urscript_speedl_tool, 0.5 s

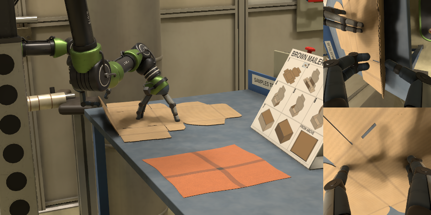R -33 520 1908, 0 100 0, -92 0 39, 126, tips 0 -75 145, 12 75 146, -12 75 147. L -238 477 1997, 67 74 0, -74 67 0, 29, tips 0 24 130, 12 -22 130, -12 -23 131. Base. Camera 536, -1 25 97, 100 4 0

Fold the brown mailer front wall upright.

speedl(in_tool([0.000, 0.000, 0.000, 0.00, 0.00, 0.00]), a=5) # right
rq_move(16) # right
set_thumb([0.000, 0.001, 0.002]) # right
set_index([0.000, -0.002, 0.001]) # right
set_middle([0.000, -0.002, 0.001]) # right
speedl(in_tool([-0.017, -0.043, 0.015, 0.00, 0.00, 0.00]), a=5) # left
rq_move(196) # left
set_thumb([0.000, 0.000, 0.000]) # left
set_index([0.000, 0.000, 0.000]) # left
set_middle([0.000, 0.000, 0.000]) # left
set_base([0.000, 0.000, 0.000])
